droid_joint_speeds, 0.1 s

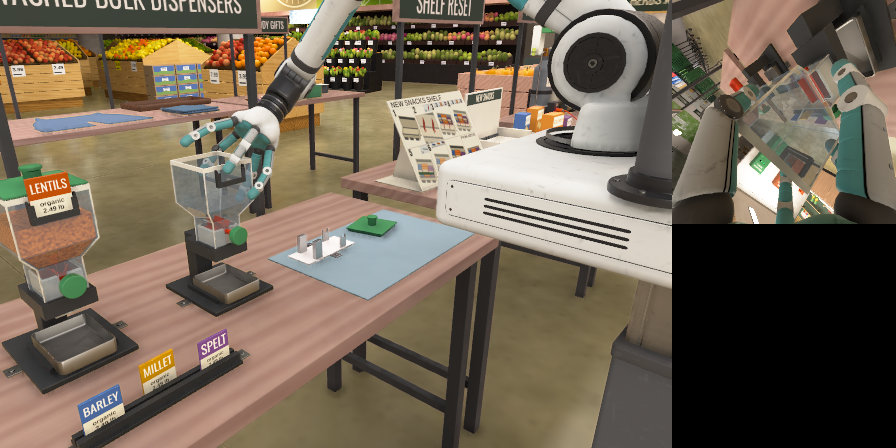R joints -1 46 90 60 63 140, 645 207 244, -3 77 -64, -100 -5 -1, 116, tips 0 -60 154, 86 -28 147, 38 58 152, -38 58 152, -86 -28 147. Torso joints 748. Base. Camera -146 694 480, 66 -66 -36, -71 -71 -1

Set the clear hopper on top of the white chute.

[0.00, -0.01, 0.01, 0.00, 0.00, 0.00, 0.24, 0.000, -0.068, -0.002, 0.000, 0.000, 0.000, 0.041, 0.023, -0.005, -0.027, 0.023, -0.005, 0.000, 0.000, 0.000, 0.000, 0.000, 0.000, 0.00]
